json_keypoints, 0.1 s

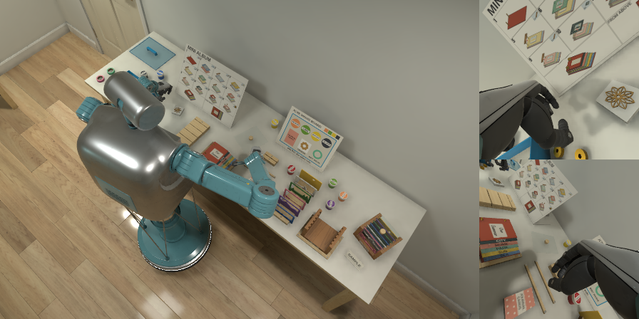R 329 -361 972, 0 0 -100, 95 30 0, 11, tips 15 33 125, 22 60 126, 4 60 125. L 517 309 832, 0 0 -100, -100 2 0, 16, tips 17 -25 106, 17 -69 108, 7 -44 74. Base. Camera -408 -696 2438, 43 24 -87, 50 -86 1
{"right": {"points": [328.9, -361.4, 1092.1, 313.8, -365.9, 972.1, 343.7, -356.3, 972.0], "thumb": [14.9, 33.4, 124.5], "index": [21.5, 59.8, 125.9], "middle": [4.2, 59.9, 125.4]}, "left": {"points": [517.4, 308.7, 951.8, 499.1, 309.3, 831.9, 535.1, 308.4, 831.8], "thumb": [17.3, -25.2, 106.1], "index": [17.0, -68.5, 107.6], "middle": [6.6, -43.7, 74.0]}, "base": [0.0, 0.0, 0.000]}

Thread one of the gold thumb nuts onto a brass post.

{"right": {"points": [328.7, -361.6, 1092.1, 313.5, -366.2, 972.1, 343.5, -356.6, 972.0], "thumb": [15.0, 32.8, 124.5], "index": [21.5, 59.7, 125.9], "middle": [4.3, 59.7, 125.3]}, "left": {"points": [516.4, 308.7, 963.8, 498.2, 309.2, 843.9, 534.0, 308.4, 843.8], "thumb": [17.3, -25.3, 106.1], "index": [16.9, -68.4, 107.7], "middle": [6.6, -43.9, 73.6]}, "base": [0.0, 0.1, 0.000]}
